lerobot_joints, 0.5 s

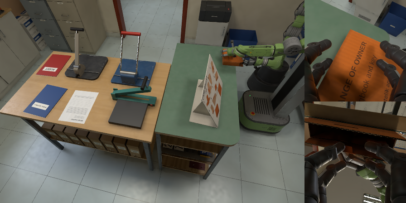R joints -67 -17 34 53 -63 -96 40, 445 36 45, 98 -22 -2, 21 97 -16, 32, tips 18 -24 146, 18 23 146, -18 25 146, -18 -25 146. L joints -2 -6 71 17 78 -86 41, 577 -13 61, 19 -77 -61, -92 -36 16, 79, tips 18 48 147, 18 -47 147, -18 -49 147, -18 48 147. Torso joints 772. Base. Camera 882 1388 1075, 18 -58 -79, -97 -22 -6
{"right_j1.pos": -67.4, "right_j2.pos": -16.7, "right_j3.pos": 34.1, "right_j4.pos": 52.7, "right_j5.pos": -63.5, "right_j6.pos": -96.1, "right_j7.pos": 40.2, "right_grip.pos": 25, "right_thumb_x.pos": 18.0, "right_thumb_y.pos": -24.2, "right_thumb_z.pos": 146.2, "right_index_x.pos": 18.4, "right_index_y.pos": 23.5, "right_index_z.pos": 146.0, "right_middle_x.pos": -18.4, "right_middle_y.pos": 25.0, "right_middle_z.pos": 146.3, "right_ring_x.pos": -18.4, "right_ring_y.pos": -24.7, "right_ring_z.pos": 146.4, "left_j1.pos": -2.3, "left_j2.pos": -5.7, "left_j3.pos": 70.8, "left_j4.pos": 17.0, "left_j5.pos": 77.8, "left_j6.pos": -85.8, "left_j7.pos": 40.6, "left_grip.pos": 63, "left_thumb_x.pos": 18.4, "left_thumb_y.pos": 47.9, "left_thumb_z.pos": 146.6, "left_index_x.pos": 18.4, "left_index_y.pos": -47.2, "left_index_z.pos": 146.9, "left_middle_x.pos": -18.4, "left_middle_y.pos": -49.0, "left_middle_z.pos": 146.7, "left_ring_x.pos": -18.4, "left_ring_y.pos": 47.5, "left_ring_z.pos": 146.8, "t1.pos": 771.9, "forward.pos": 0.0, "left.pos": 0.0, "turn_left.pos": 0.0}

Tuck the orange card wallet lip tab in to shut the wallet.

{"right_j1.pos": -64.8, "right_j2.pos": -22.4, "right_j3.pos": 36.2, "right_j4.pos": 54.7, "right_j5.pos": -73.5, "right_j6.pos": -84.4, "right_j7.pos": 30.7, "right_grip.pos": 26, "right_thumb_x.pos": 19.7, "right_thumb_y.pos": -24.2, "right_thumb_z.pos": 145.8, "right_index_x.pos": 18.4, "right_index_y.pos": 24.1, "right_index_z.pos": 146.0, "right_middle_x.pos": -18.4, "right_middle_y.pos": 24.0, "right_middle_z.pos": 146.3, "right_ring_x.pos": -18.4, "right_ring_y.pos": -24.6, "right_ring_z.pos": 146.5, "left_j1.pos": -2.5, "left_j2.pos": -6.3, "left_j3.pos": 70.8, "left_j4.pos": 17.5, "left_j5.pos": 77.3, "left_j6.pos": -85.1, "left_j7.pos": 40.0, "left_grip.pos": 63, "left_thumb_x.pos": 18.9, "left_thumb_y.pos": 48.1, "left_thumb_z.pos": 146.6, "left_index_x.pos": 18.4, "left_index_y.pos": -47.4, "left_index_z.pos": 146.9, "left_middle_x.pos": -18.4, "left_middle_y.pos": -44.7, "left_middle_z.pos": 146.9, "left_ring_x.pos": -18.4, "left_ring_y.pos": 44.5, "left_ring_z.pos": 146.8, "t1.pos": 771.7, "forward.pos": 0.1, "left.pos": 0.0, "turn_left.pos": 0.0}
